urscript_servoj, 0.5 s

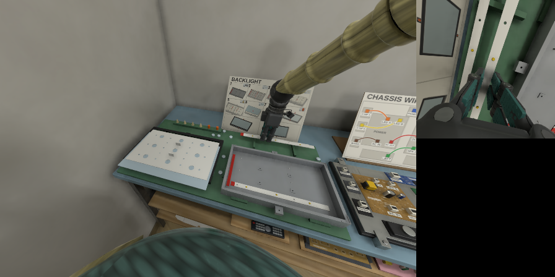R joints 143 -5 26 99 -16 -47 112, 711 50 70, -1 -1 -100, -97 -23 1, 17. Torso joints 486. Base. Head 30 42. Camera 123 42 522, 64 37 -67, 50 -87 0
servoj([2.5012, -0.0950, 0.4604, 1.7338, -0.2805, -0.8188, 1.9594])
rq_move(216)
set_torso([0.486])
set_base([0.000, 0.000, 0.0000])
set_head([0.5210, 0.7331])

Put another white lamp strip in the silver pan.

servoj([2.6763, -0.0493, 0.4962, 2.0133, -0.2784, -0.7141, 2.0158])
rq_move(233)
set_base([0.000, 0.000, 0.0001])
